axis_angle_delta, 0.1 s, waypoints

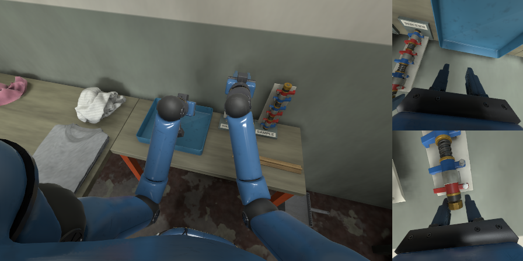R 707 -19 288, 96 -1 -27, 1 100 0, 36. L 586 168 200, 71 0 -71, 1 100 0, 40. Base. Camera 101 15 756, 56 13 -82, 23 -97 0

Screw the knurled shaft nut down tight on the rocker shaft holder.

right position: -1.1 0.4 0.0; rotation: 0.91 -0.04 0.42 0.1; gripper: 3.5
left position: 0.0 0.1 0.0; rotation: -0.83 0.56 -0.06 0.5
base: 0.0 0.0 0.1
